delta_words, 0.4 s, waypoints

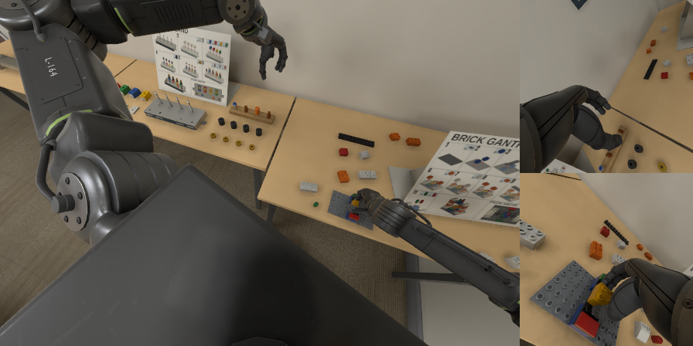R 343 590 195, 1 100 -1, 41 1 91, 31, tips 12 14 104, 20 57 104, 5 57 105, -9 36 47, -18 35 43. L 33 292 486, 0 100 0, -74 0 -67, 45, tips 12 -10 104, 20 -68 105, 5 -68 105, -8 -34 55, -18 -33 50. Base. Camera 1417, 0 88 48, 100 0 0

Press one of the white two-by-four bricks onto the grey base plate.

R left 4 up 39 away 2 ccw 9 open 34t500483500i500522501m500522500r500498507l501499505 L right 0 tipaway 0 open 1t500500500i500500500m500500500l501500500 B500500500
